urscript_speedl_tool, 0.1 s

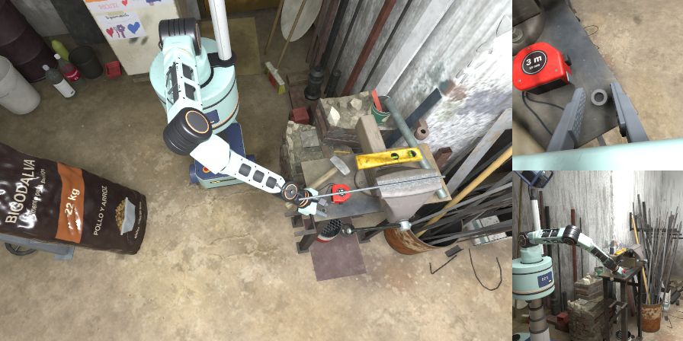R 238 1113 318, 73 67 -14, -19 0 -98, 32. Camera 2013, -2 92 40, 100 3 0

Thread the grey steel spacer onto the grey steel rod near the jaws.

speedl(in_tool([-0.014, -0.001, 0.024, 0.00, 0.00, 0.00]), a=5)
rq_move(151)
